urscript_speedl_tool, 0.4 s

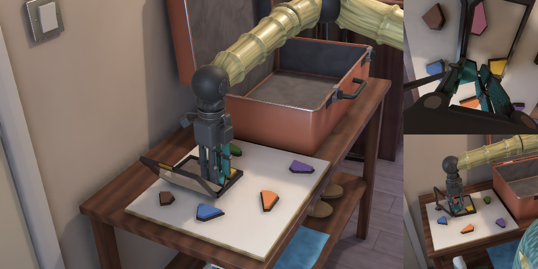R -10 672 1030, 0 100 -1, 66 0 75, 32. Camera 748, -3 48 87, 100 7 0

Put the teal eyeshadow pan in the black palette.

speedl(in_tool([0.105, 0.002, 0.033, 0.00, 0.01, -0.27]), a=5)
rq_move(192)
